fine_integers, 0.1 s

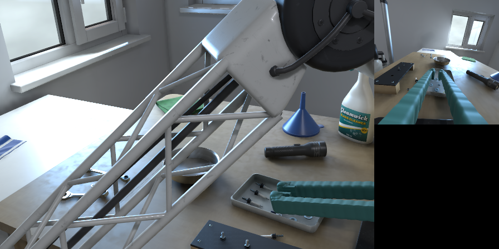R 703 211 42, -63 72 -29, 75 66 0, 16. Camera 335 -423 569, 22 88 -43, 96 -27 -6
70328,21057,4223,-7849,-17354,-5860,1585

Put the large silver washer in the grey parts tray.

70332,21060,4226,-7910,-17382,-5786,2790
